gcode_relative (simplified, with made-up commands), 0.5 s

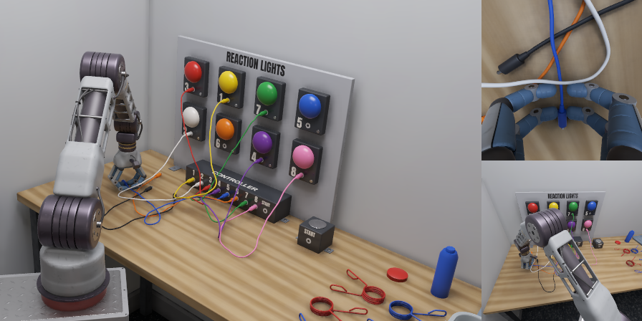R 903 -160 -3, 1 0 -100, -33 94 -1, 12, tips 18 -14 130, 18 14 130, -18 13 130, -18 -13 130. Base. Camera -925 -73 893, 89 -24 -39, -23 -97 8

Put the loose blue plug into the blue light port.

G91 G1 X0.0 Y0.0 Z0.0 A0.0 B0.0 C0.0 S0.0
M100 (thumb) 0.0 5.5 -0.1
M100 (index) 0.0 -5.5 -0.1
M100 (middle) 0.0 3.9 0.0
M100 (ring) 0.0 -3.8 0.0
